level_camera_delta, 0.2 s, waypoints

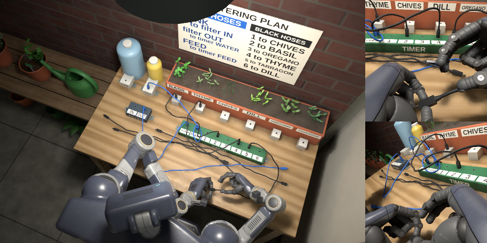R 149 1416 356, -86 51 -8, -8 2 100, 29, tips 15 25 124, 24 69 125, 6 68 125, -10 40 66, -22 39 60. L 108 1475 351, 63 78 -1, -9 5 -99, 1, tips 17 -35 106, 18 -57 108, 6 -45 63, -10 -43 56, -22 -42 51. Base. Camera 2372, -1 91 42, 100 2 0

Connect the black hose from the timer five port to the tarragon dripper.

R494502498500500500501t500500500i500500500m500500500r500500500l501500500 L501498500497493487499t501494497i501507497m500501500r500500500l500500500 B500500500
